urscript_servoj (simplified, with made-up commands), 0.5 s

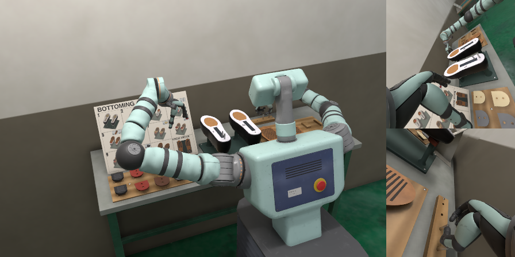R joints 82 57 -45 60 -104 87 107, 685 -256 36, 0 0 -100, 45 89 0, 7, tips 15 25 91, 15 53 92, 6 37 62. L joints 67 110 -18 114 -74 87 138, 435 285 249, 0 0 -100, -58 82 0, 81, tips 13 10 103, 18 -89 104, 3 -90 105. Torso joints 118. Base. Camera -710 601 913, 82 -27 -51, -33 -94 -4
right: servoj([1.4338, 0.9888, -0.7881, 1.0481, -1.8134, 1.5110, 1.8676])
right: rq_move(233)
right: set_thumb([0.015, 0.025, 0.091])
right: set_index([0.015, 0.053, 0.092])
right: set_middle([0.006, 0.037, 0.062])
left: servoj([1.1699, 1.9187, -0.3090, 1.9981, -1.2894, 1.5175, 2.4127])
left: rq_move(0)
left: set_thumb([0.013, 0.010, 0.103])
left: set_index([0.018, -0.089, 0.104])
left: set_middle([0.003, -0.090, 0.105])
set_torso([0.118])
set_base([0.000, 0.000, 0.0000])

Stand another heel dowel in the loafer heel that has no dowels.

right: servoj([1.4116, 0.9795, -0.7862, 1.0468, -1.8117, 1.4861, 1.8652])
right: rq_move(237)
right: set_thumb([0.015, 0.028, 0.091])
right: set_index([0.015, 0.051, 0.092])
set_base([0.000, 0.000, -0.0001])
